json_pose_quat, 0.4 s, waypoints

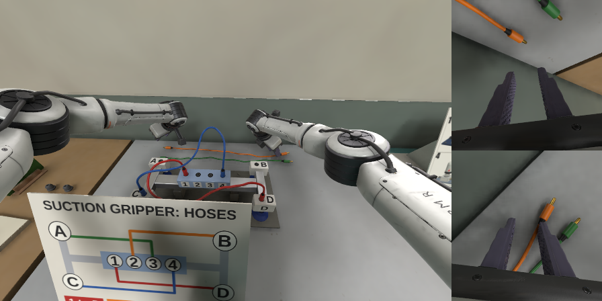R 688 -215 19, 30 -48 -83, -85 -53 0, 36. L 704 319 88, 45 55 -71, -78 63 -1, 36. Base. Head 2 43. Camera 153 3 516, 73 2 -68, 3 -100 0
{"right": {"position": [0.688, -0.215, 0.019], "rotation": [0.144, 0.837, -0.461, 0.256], "gripper": 0.036}, "left": {"position": [0.704, 0.319, 0.088], "rotation": [0.347, -0.398, 0.833, 0.162], "gripper": 0.036}, "base": [0.000, 0.000, 0.000], "head": [0.031, 0.750]}

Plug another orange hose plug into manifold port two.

{"right": {"position": [0.673, -0.249, 0.054], "rotation": [0.156, 0.820, -0.480, 0.268]}}
